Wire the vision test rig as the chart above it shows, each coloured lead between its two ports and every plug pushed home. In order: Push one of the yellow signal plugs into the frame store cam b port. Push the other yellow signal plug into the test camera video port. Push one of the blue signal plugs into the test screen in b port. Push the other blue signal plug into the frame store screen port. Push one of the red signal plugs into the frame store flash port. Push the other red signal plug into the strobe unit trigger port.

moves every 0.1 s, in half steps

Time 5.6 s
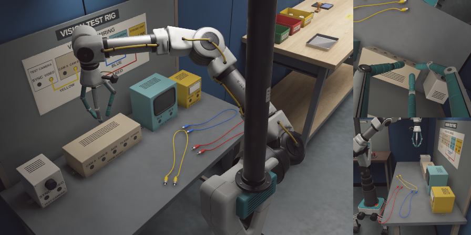C537 R425674488499600500425499434026t500473699i514508700m486508700e517607484

R471514513506480521500e517488505
R457526523508466532500e528504534
R448532527513456539500e534510545
R447536525517448542500
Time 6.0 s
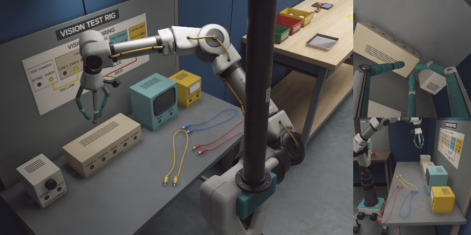C537 R416679493480598503441491420026t500473699i514508700m486508700e522606487

R450534519519446542500
R455534512521444541500
R462532505521444539500e541524554
R470532498522444537500e541526552
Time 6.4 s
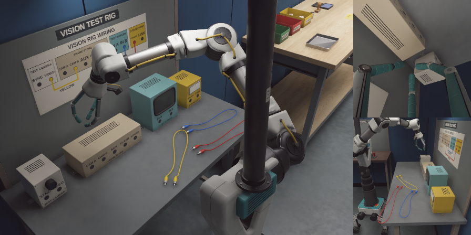C537 R406684496456590504474492404025t500473699i514508700m486508700e529609497

R477530494522444537500e541530552
R484532487522442537500e545536555
R491532480522442537500e547540555
R500528469522442537500e549542554
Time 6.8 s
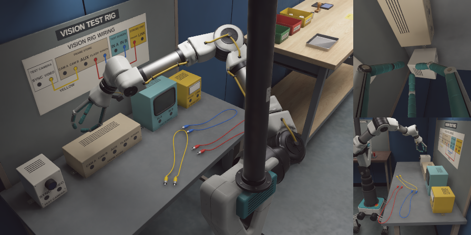C537 R402689493437578496510504401025t500473699i514508700m486508700e537614505

R509524463521444539500e549544552
R516520456519444538500e552546550
R524516449519446540500e553556553
R531510443517446542500e555568555
